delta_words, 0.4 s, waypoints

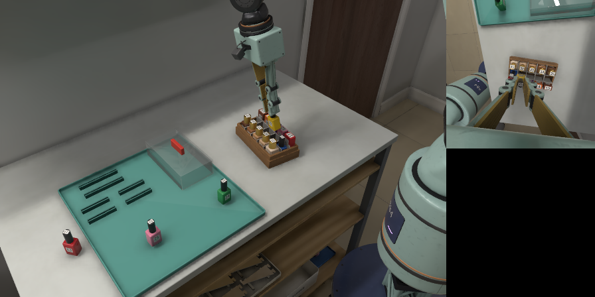R 128 652 974, 21 98 -4, -47 13 88, 17. Base. Camera 827, -1 64 77, 100 2 0

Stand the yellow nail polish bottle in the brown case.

R right 2 down 30 cw 1 close 9
